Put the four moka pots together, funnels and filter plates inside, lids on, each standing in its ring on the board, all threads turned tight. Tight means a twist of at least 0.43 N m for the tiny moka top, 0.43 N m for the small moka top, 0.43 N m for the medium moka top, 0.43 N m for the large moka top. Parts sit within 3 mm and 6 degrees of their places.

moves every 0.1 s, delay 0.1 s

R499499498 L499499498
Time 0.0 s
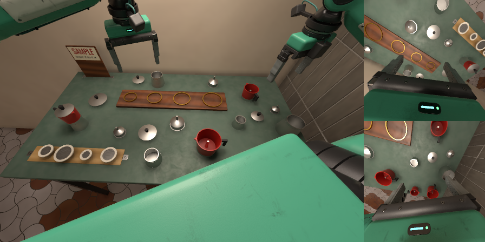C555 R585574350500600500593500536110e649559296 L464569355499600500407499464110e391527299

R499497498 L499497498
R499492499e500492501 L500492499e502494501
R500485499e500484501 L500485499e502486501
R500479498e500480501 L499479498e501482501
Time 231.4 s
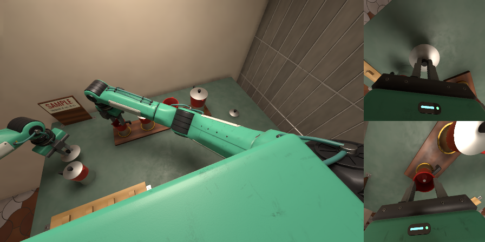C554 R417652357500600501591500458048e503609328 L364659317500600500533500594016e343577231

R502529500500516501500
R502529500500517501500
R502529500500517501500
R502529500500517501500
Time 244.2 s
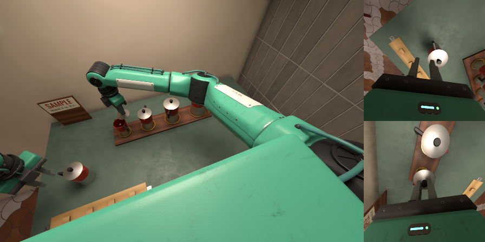C555 R424637358501600500574499433016e517586346 L379635280500600500534500594028e343561196

R490509497
R497503499
hold
hold
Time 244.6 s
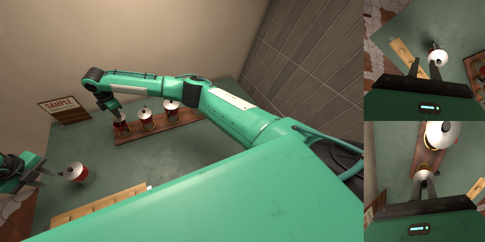C555 R421640357500600500574500433016e513587344 L379635280500600500533500594028e343561196

hold
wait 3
R503499500 L503499500
hold
R503499500
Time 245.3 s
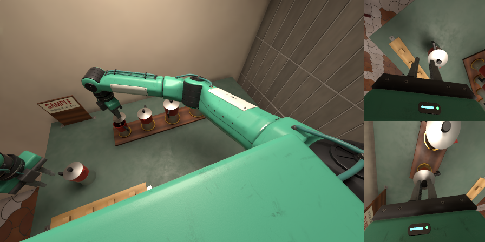C555 R422640357500600500574500433016e514587344 L379635280500600500533500594028e343562197

hold
hold
R501499499
hold
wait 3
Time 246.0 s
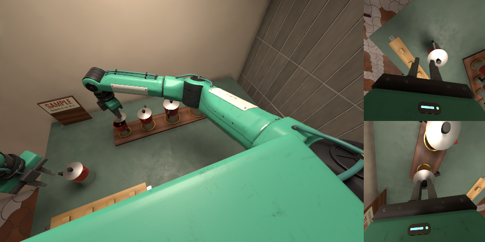C555 R422640357500600500574500433016e514588344 L379635280500600500533500594028e343562197

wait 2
R499504497e495497499
R497509495e493500497
R495512494
R495514493
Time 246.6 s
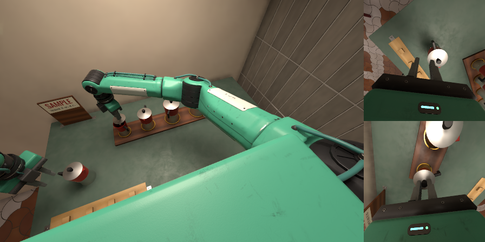C555 R420644356500600500574500433016e512588343 L379635280500600500533500594028e343561197

R498512496
R501509499
R502507499
R501504499
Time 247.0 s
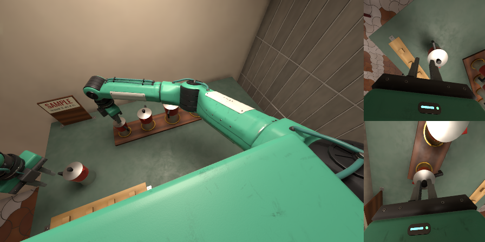C555 R419649355500600500574500433016e511590342 L379635280500600500533500594028e343561197

R501502499
hold
hold
R501499500
hold
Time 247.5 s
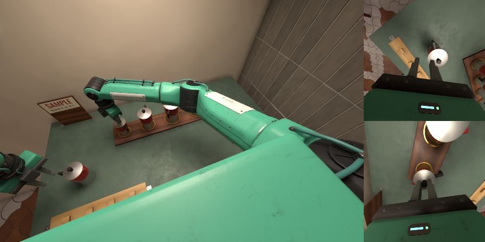C555 R419649355500600500574500433016e511590342 L379635280500600500533500594028e343562197

hold
hold
R501499499500500500512 L501498499500500500540
L501499500500500500540
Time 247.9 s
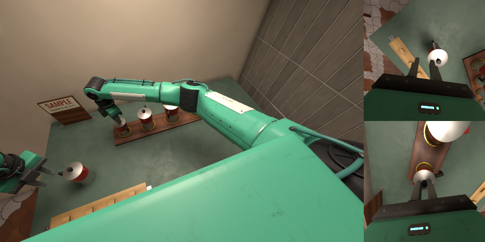C555 R419648355500600500574500433016e511590342 L379635280500600500533500594031e343561197

L501499500500500500540
R502499499 L502499499500500500540
R502499499 L502499499500500500538
hold
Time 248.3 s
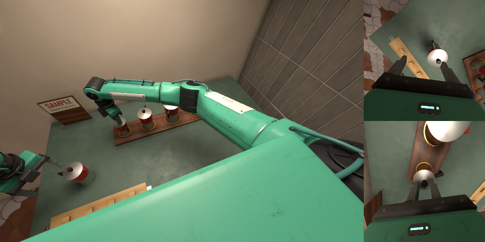C555 R419649355500600500574500433028e511590342 L379635280500600500533500594110e343561197

hold
R501497499
R501494499
R502488499
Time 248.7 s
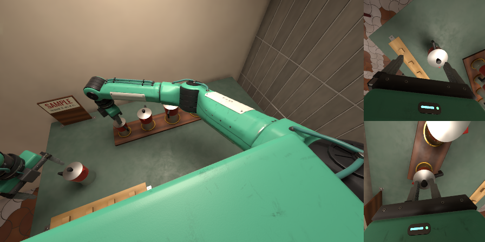C555 R419648355500600500574500433028e511590342 L379635280500600500533500594110e343562197

R503481499
R510478501
R520477503
R534480506
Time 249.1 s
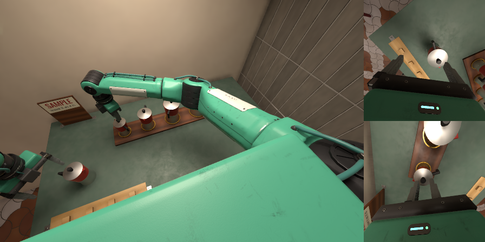C555 R423639356500600500574500433028e516587345 L379635280500600500533500594110e343562197

R547484509500500500540e542498518
R555487510500500500540e550499518
R559489511500500500540e553500515
R560491511499500499540e554501511
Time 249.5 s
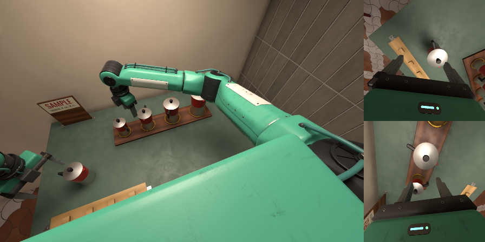C555 R445633360499600501574501433080e538587353 L379635280500600500534500594110e342562197

R560492511499500499530e554499508
R561493511e555499504
R561493511e555497501
R561494510e555496498
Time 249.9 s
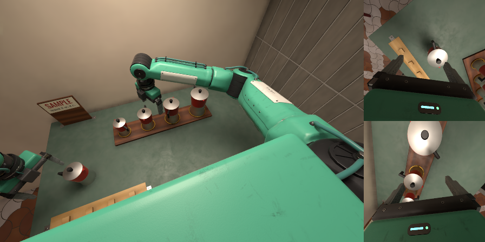C555 R471630365500600500574500433110e563587355 L379635280500600500533500594110e342561197

R561495510e554494495
R560494511
R560493512
R560494511
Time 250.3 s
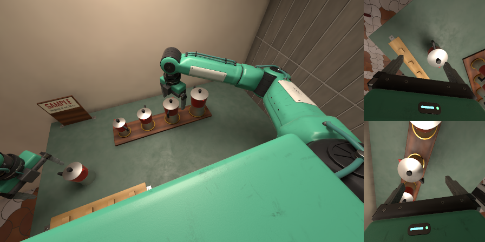C555 R497627370500600500574500433110e587584351 L379635280500600500533500594110e342561196

R560495510
R560495510
R560494511e547485478
R558495511e543483477
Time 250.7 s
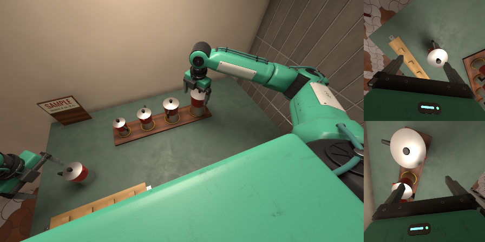C555 R524624375500600500574500433110e610578342 L378635280500600500533500594110e342561197

R556495510
R550496508
R542497507
R531498505
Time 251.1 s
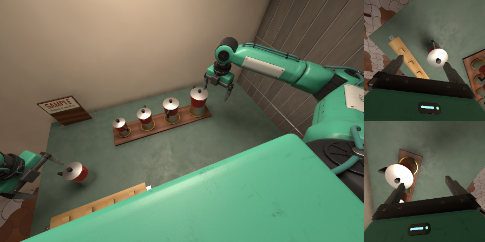C555 R546623379500600500574500433110e625573331 L378635280500600500533500594110e342562197

R519499503
R509499501
R504499500
hold
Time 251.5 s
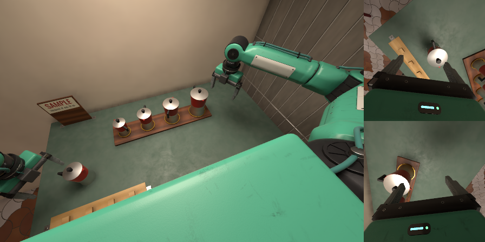C555 R551623380500600500574500433110e628571329 L378635280500600500533500594110e342562197

R500499499
hold
hold
L500499499
R499499499
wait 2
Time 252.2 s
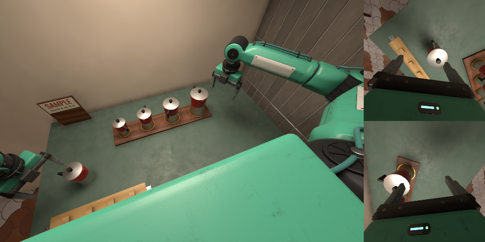C555 R551623380500600500574500433110e628571329 L378635280500600500534500594110e342562197

hold
hold
hold
hold
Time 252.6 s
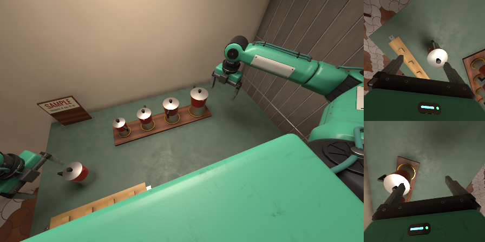C555 R551623380500600500574500433110e628571329 L378635280500600500533500594110e342562197

hold
hold
hold
hold
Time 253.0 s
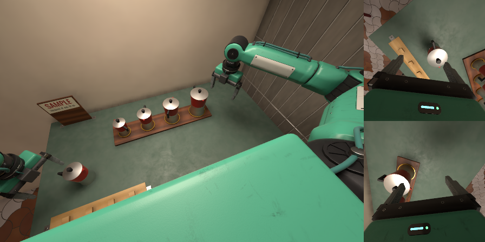C555 R551623380500600500574500433110e628571329 L378635280500600500533500594110e342562197

done
